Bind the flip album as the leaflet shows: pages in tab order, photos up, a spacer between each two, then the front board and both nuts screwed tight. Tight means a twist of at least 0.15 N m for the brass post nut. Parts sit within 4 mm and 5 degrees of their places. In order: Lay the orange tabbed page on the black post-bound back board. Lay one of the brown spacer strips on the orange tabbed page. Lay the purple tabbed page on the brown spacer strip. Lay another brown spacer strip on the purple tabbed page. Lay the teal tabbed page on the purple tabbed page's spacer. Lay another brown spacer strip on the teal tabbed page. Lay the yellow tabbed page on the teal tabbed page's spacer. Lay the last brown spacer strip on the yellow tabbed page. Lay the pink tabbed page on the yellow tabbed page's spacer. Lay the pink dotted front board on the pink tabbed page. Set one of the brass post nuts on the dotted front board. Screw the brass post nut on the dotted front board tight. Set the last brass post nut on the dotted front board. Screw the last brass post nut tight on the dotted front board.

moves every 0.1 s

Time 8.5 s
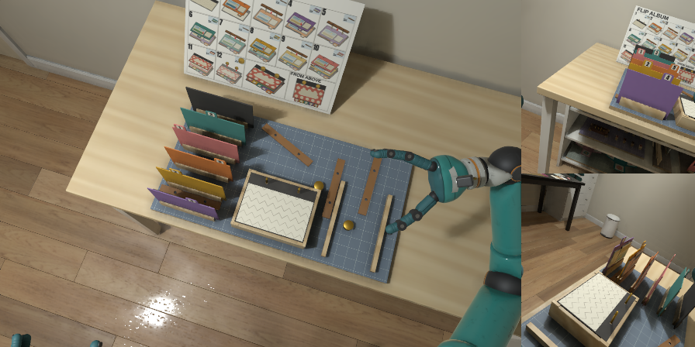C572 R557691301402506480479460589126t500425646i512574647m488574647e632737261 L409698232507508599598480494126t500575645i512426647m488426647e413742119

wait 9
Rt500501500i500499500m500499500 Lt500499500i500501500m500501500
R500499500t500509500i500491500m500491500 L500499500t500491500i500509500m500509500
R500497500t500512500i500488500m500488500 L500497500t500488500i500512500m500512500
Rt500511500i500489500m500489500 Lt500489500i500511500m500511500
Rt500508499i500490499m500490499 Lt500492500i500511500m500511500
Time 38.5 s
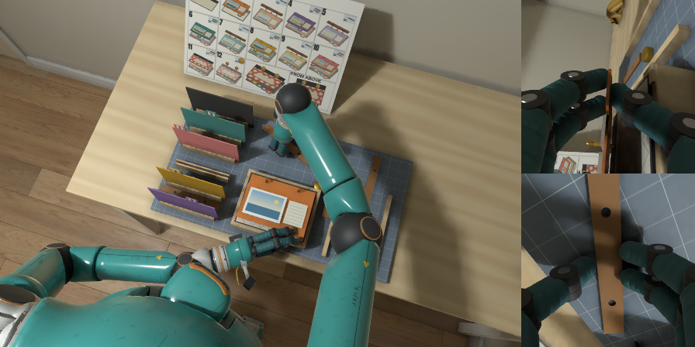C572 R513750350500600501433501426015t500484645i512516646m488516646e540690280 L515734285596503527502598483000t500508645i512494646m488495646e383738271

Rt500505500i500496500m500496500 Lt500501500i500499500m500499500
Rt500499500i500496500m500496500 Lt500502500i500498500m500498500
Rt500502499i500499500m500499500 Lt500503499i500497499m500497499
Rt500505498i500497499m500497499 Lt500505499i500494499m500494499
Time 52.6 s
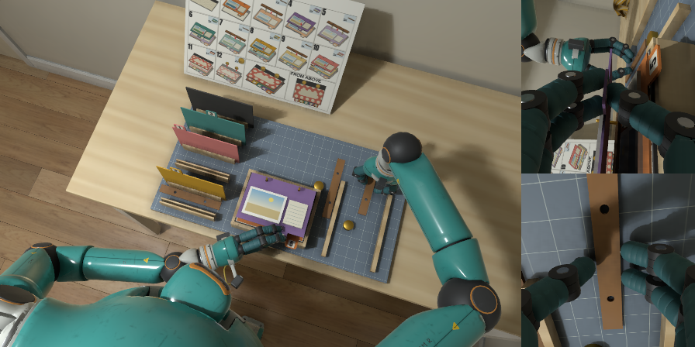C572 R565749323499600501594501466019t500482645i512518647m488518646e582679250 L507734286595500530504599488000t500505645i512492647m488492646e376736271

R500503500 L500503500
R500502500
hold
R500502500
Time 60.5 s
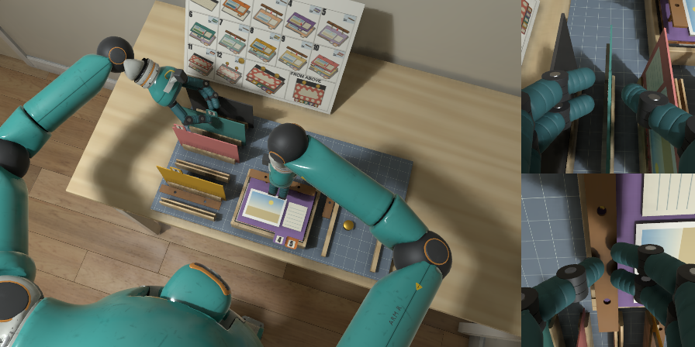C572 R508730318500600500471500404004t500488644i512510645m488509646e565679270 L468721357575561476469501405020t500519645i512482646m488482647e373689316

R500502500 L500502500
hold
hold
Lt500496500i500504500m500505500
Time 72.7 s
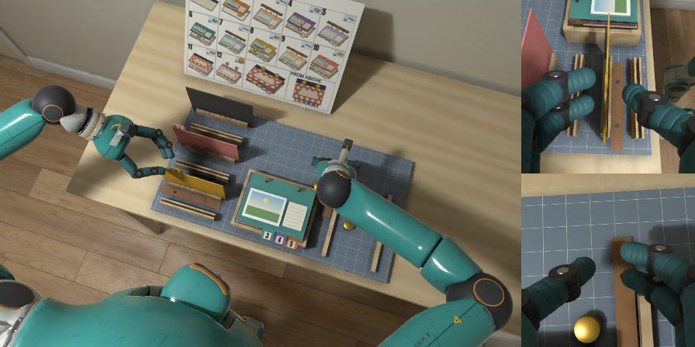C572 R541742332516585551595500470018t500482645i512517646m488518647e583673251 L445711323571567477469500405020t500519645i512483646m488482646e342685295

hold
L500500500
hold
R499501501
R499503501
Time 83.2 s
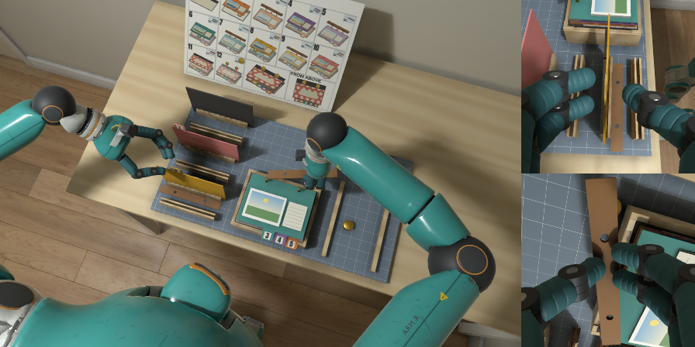C572 R525727322500600501503501400004t500489644i512511645m488510645e574663265 L446711323571567478470500405020t500519645i512483646m488482646e342685295

R489500495500519500500
R490500495500518500500
R491501496500516500500
R494500497500512500500
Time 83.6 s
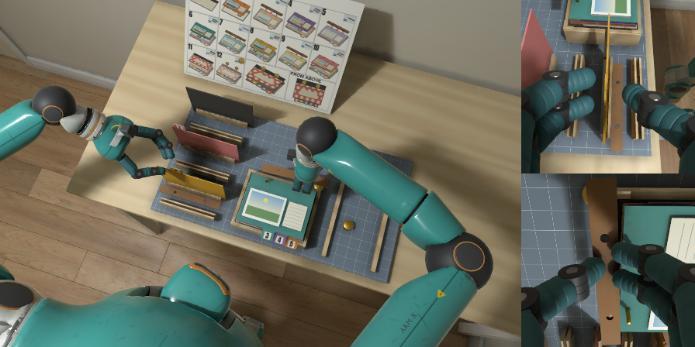C572 R520728320500600501474501403004t500489644i512511645m488510645e572662266 L446711323571567478470500405020t500519645i512483646m488482646e342685295

R496500498500507500500
R498500499500503500500
R499500500
hold
hold
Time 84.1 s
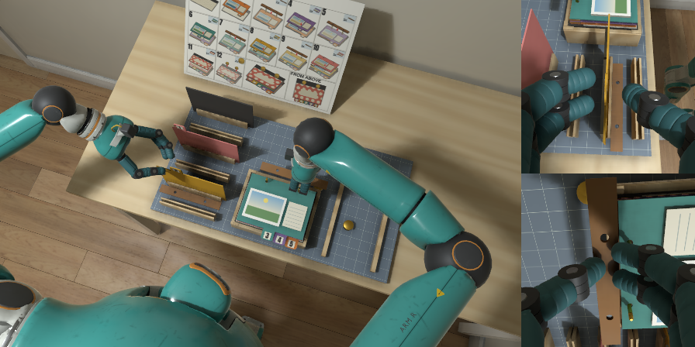C572 R520728320500600500470500405004t500489644i512511645m488510645e572662266 L446711323571567478470500405020t500519645i512483646m488482646e342685295

R498500499 L501503500
R495501497 L503506499
R491502495 L504511499
R488502494 L506516499500500499500
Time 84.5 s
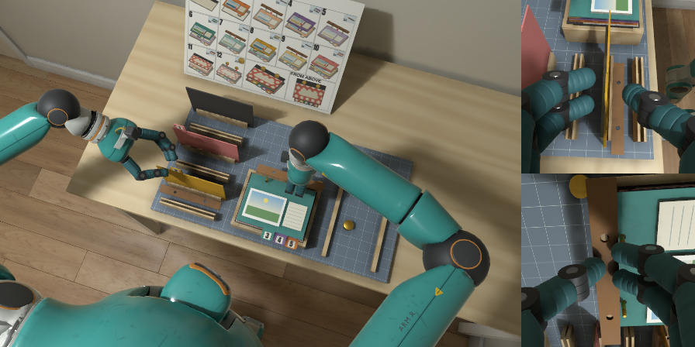C572 R517728318500600500470501405004t500489644i512511645m488510645e572662267 L447714322571567478470500405020t500519645i512483646m488482646e343686295

R488503494500499500500 L507517499
R490503495 L506516499
R494504497 L504512499
R497504498 L503508499
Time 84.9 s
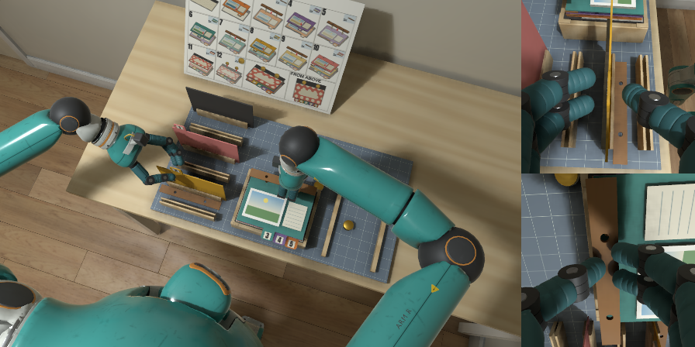C572 R513730316500600501470501404004t500489644i512511645m488510645e570663268 L449720322572566478470501405020t500519645i512483646m488482646e345691295

R499503499
hold
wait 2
Lt500496500i500504500m500504500
R501499499
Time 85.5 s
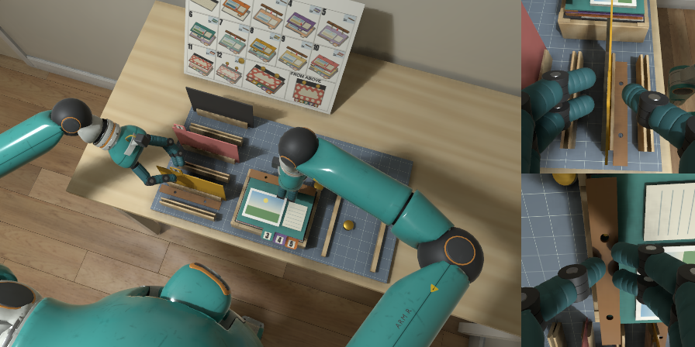C572 R513730316500600500471501404004t500489644i512511645m488510645e570664268 L450721322572566478470501405020t500519645i512483646m488482646e345691295

R501500499 Lt500496500m500505500
R501502499 Lt500496500i500504500m500505500
R500504500 Lt500496500i500504500m500505500
R500505500 Lt500496500i500504500m500505500
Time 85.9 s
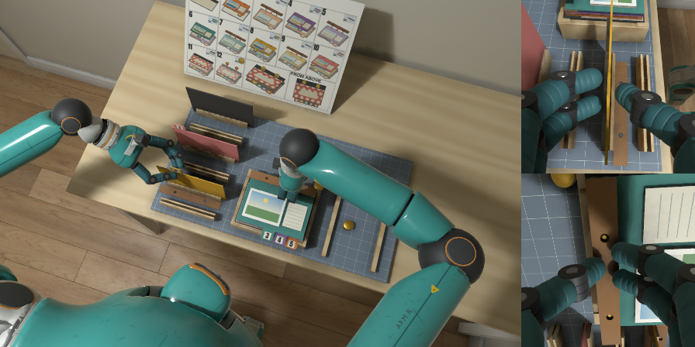C572 R514731316500600500471501404004t500489644i512511645m488510645e571664268 L450721322572566478470501405008t500513645i512488646m488488647e345691295

R500506500 Lt500496500i500504500m500505500
R500506500 Lt500496500i500504500m500505500
R500506500 Lt500496500i500504500m500505500
R500505500 Lt500498500i500504500
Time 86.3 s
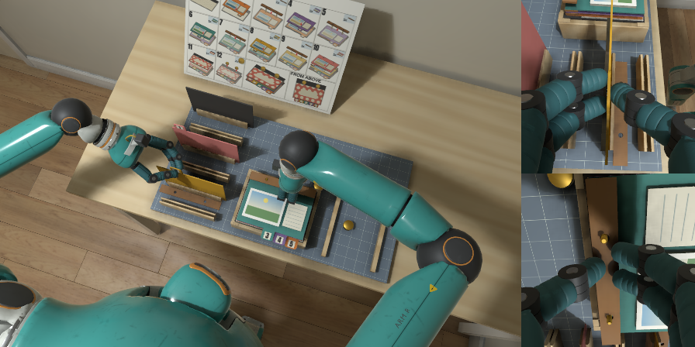C572 R513733316500600500471500404004t500489644i512511645m488510645e570665268 L450721322572566478470501405000t500510645i512492646m488493647e345691295

R500505500 Lt500493497i500505498m500506497
R500505500 Lt500483491i500512494m500513493
R500504500 Lt500474484i500518490m500519489
L500500500500500499500i500518490m500519489
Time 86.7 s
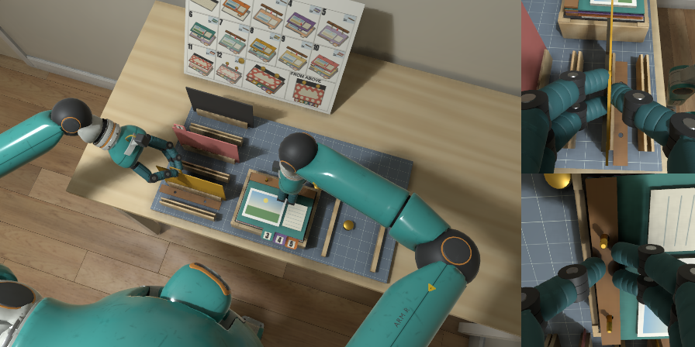C572 R513736316500600500471500404004t500489644i512511645m488510645e570666268 L450721322572566478470501405000t500508645i512494646m488495646e345691295

Lt500475485i500518490m500520489
hold
hold
Rt500501500 L500495500
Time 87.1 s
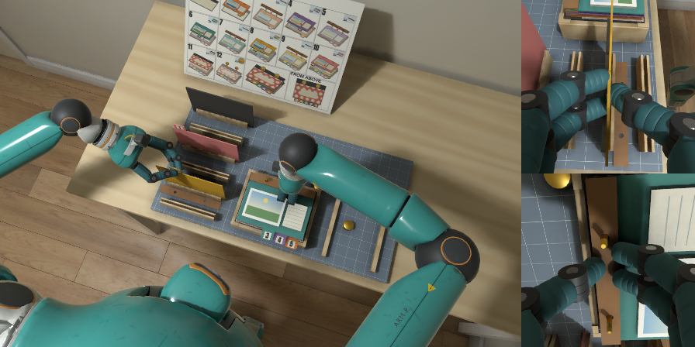C572 R513736316500600500471501404004t500489644i512511645m488510645e570667268 L450721322572565478470501405000t500507645i512494646m488495646e345691295

Rt500498500i500502500m500501500 L501488500
R500499500t500494501i500505501m500505501 L503480499
R500497500t500492501i500507501m500507501 L508474498501500500500
R500490500t500494501m500506501 L519471494502500500500
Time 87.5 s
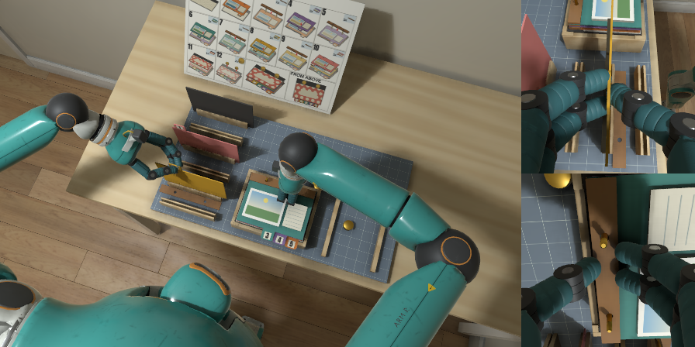C572 R513735316500600500471501404012t500485645i512514646m488514646e570666268 L451713321572565478470502405000t500507645i512494646m488495646e345688297

R502484500t500497501i500503501 L531471491502500500500
R507481499503499499500 L540472488502500499500
R513482497506499499500 L544473487503500499500
R522485495511498498500 L544473486503500499500
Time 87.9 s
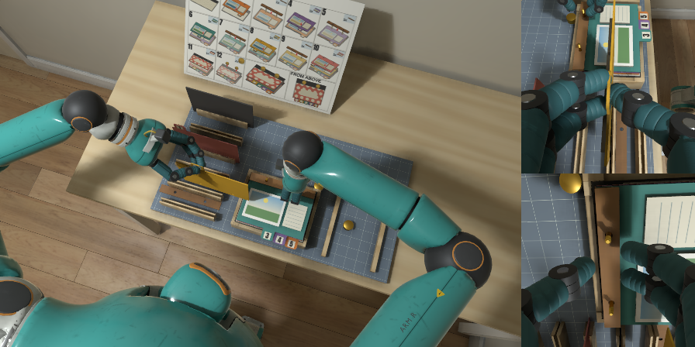C572 R516728315501600505471505404019t500482646i512517647m488517646e573662265 L467701316573566480469505405000t500507645i512494646m488495646e356686307

R529489493515498497500 L543473486504499499500
R534492492517498496500 L540477487505499498500
R535493492518497496500 L535483488507500497500
R535493492518497495500 L528491489510500496500
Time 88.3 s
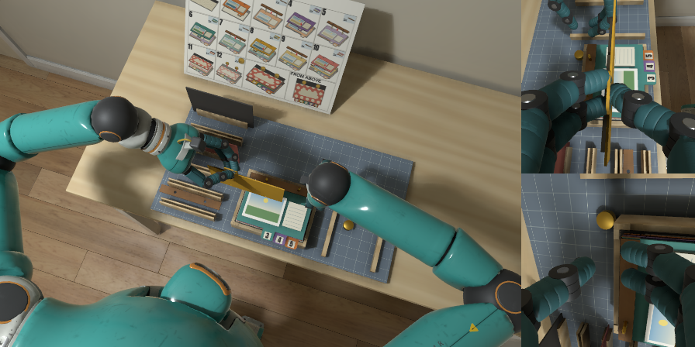C572 R530724313506595529476530408019t500482646i512517647m488517646e585658249 L484691311574565485470513405000t500507645i512494646m488495646e372682317

R535493492517497495500e522491455 L521498490513500495500
R535493492517497496500e519490452 L515505492515499494500
R536493492518498496500 L511509492517499493500
R536493492518498496500 L509512493518500493500
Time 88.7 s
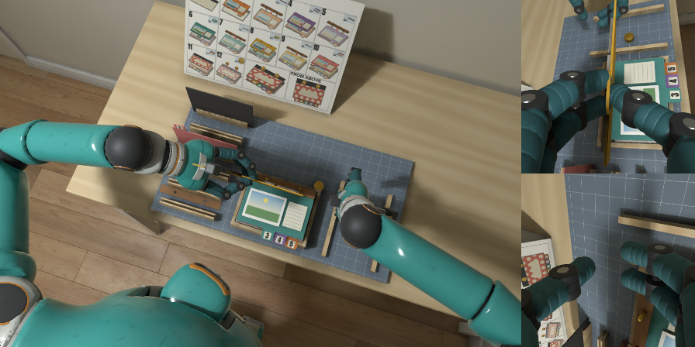C572 R546720310510584554482555418019t500482646i512517647m488517646e593655229 L492692307580560500473536411000t500507645i512494646m488495646e376685318

R535494492518497496500 L509513494518500494500
R531494493516497496500 L508514496518499494500
R526495494513498497500 L507516497518499493500
R518497496509499498500 L505517498518499493500
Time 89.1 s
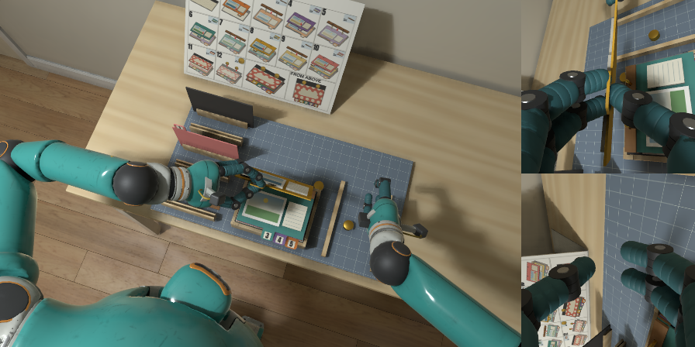C572 R559717308512568572488573433019t500482646i512517647m488517646e596652210 L495698305585550515478560423000t500507645i512494646m488495646e377694315

R511498497506499498500 L504518498518499494500
L503519496518499494500
L502519494518499494500
L501520492518499494500
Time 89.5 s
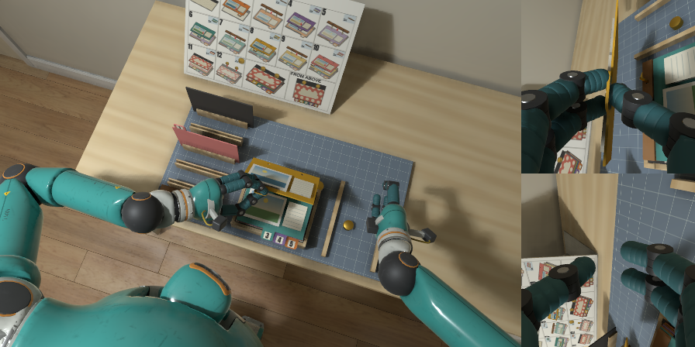C572 R562717307512564576490577437019t500482646i512517647m488517646e596651206 L497705303589536528486580442000t500507645i512494646m488495646e376708306

L500520490519499493500
L498521488519499493500
L497522486518499494500
L495523484518499494500
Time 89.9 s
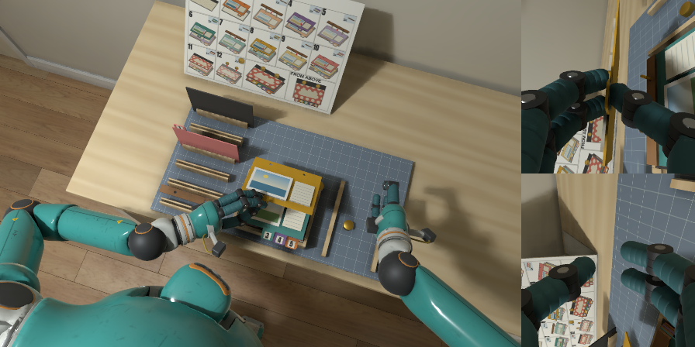C572 R562717307512564576490577437019t500482646i512517647m488517646e596651207 L496714299591518537495594466000t500507645i512494646m488495646e371723290

L495523483518499494500e486527451
L495522483518499494500
L495520485517499495500
L496515489513499496500
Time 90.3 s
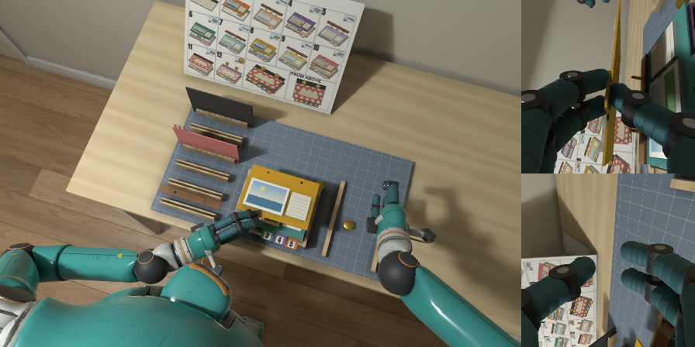C572 R562717307512564576490577437019t500482646i512517647m488517646e596651207 L494722293591502540503599488000t500507645i512494646m488495646e366733268

L498510493508500498500
L499505497
L499502499501500499500
hold
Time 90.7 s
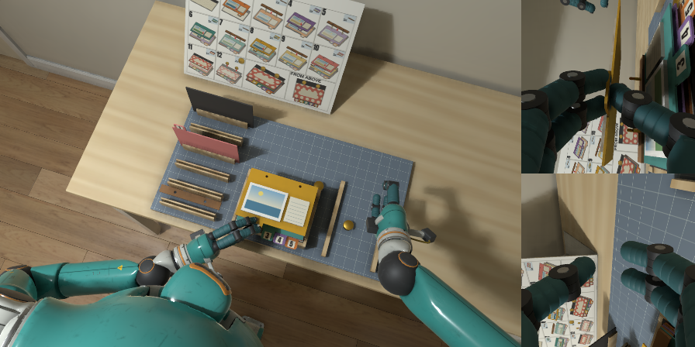C572 R562717307512564576490577437019t500482646i512517647m488517646e596651207 L494725290591495541506600498000t500507645i512494646m488495646e366736258

hold
hold
L501501501
L500503501
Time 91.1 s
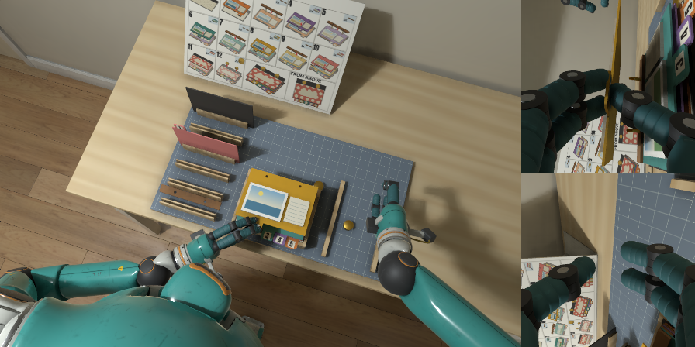C572 R562717307512564576490577437019t500482646i512517647m488517646e596651207 L494726290591494541507600498000t500507645i512494646m488495646e366736258

L500504500
L500505500
L500505500
L500505500
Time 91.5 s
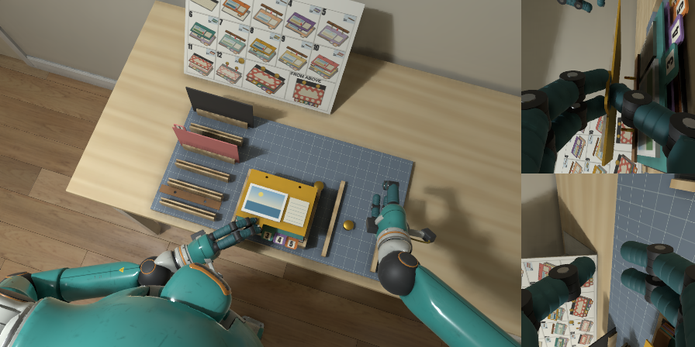C572 R562717307512564576490577437019t500482646i512517647m488517646e596651207 L494728290591494541507600498000t500507645i512494646m488495646e366737255

L500505500
L500505501
L500505501
L500505500
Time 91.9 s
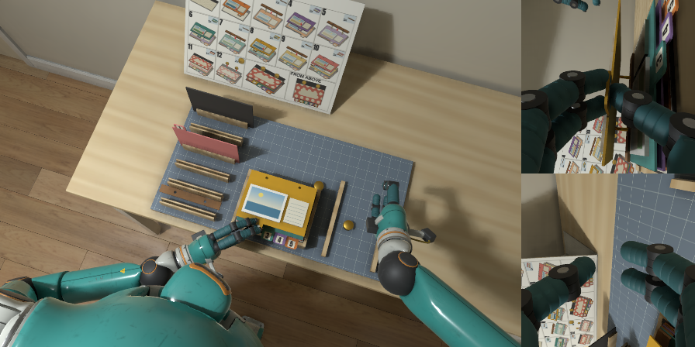C572 R562717307512564576490577437019t500482646i512517647m488517646e596651207 L494730290591494541507600498000t500507645i512494646m488495646e366737253

L500506500
L500506500
L500505500i500519489m500519490
L500505500
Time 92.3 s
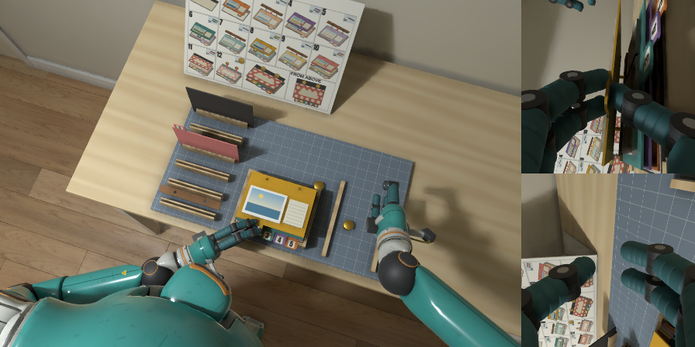C572 R562717307512564576490577437019t500482646i512517647m488517646e596651207 L494732290591494541507600498000t500507645i512494646m488495646e367738250

L500504500
L500503500
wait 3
Lt500487494i500510496m500510496
Lt500499500i500501500m500501500
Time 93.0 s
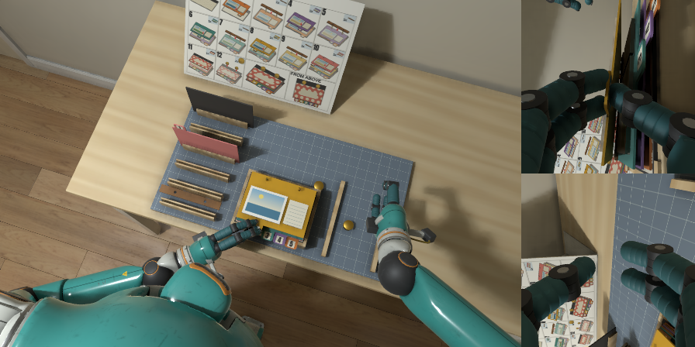C572 R562717307512564576490577437019t500482646i512517647m488517646e596651207 L494734290591494541507600498000t500507645i512494646m488495646e367739248

Lt500502500i500499500m500499500
Lt500503499i500498499m500498499
Lt500503499i500497499m500497499
Lt500508500i500492500m500490500
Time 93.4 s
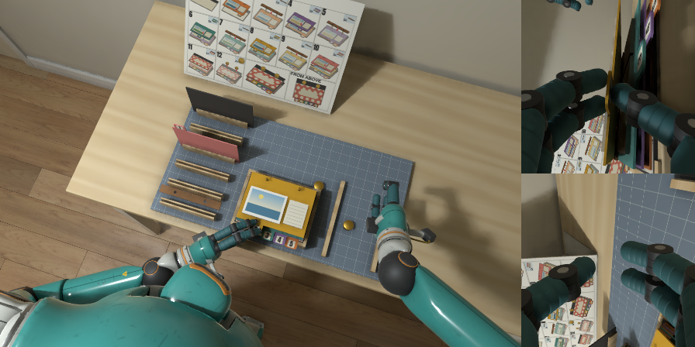C572 R562717307512564576490577437019t500482646i512517647m488517646e596651207 L494734290591494541507600498002t500511644i512491646m488492646e367739248

L500500499t500508501i500492501
hold
hold
Li500498500m500498500
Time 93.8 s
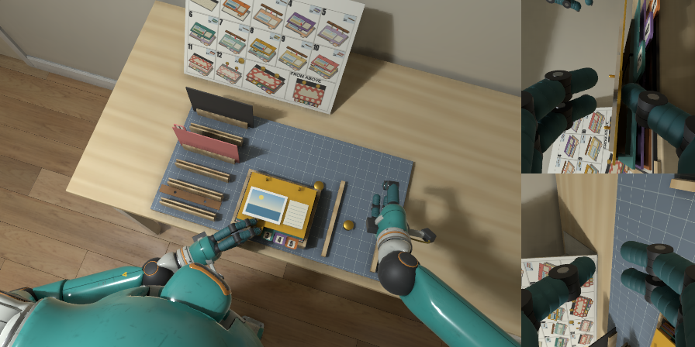C572 R562717307512564576490577437019t500482646i512517647m488517646e596651207 L494734290591494541507600498017t500518645i512484646m488484646e367739247

hold
hold
L499502498500501500500
L498505496500502500500
L497506494500504500500
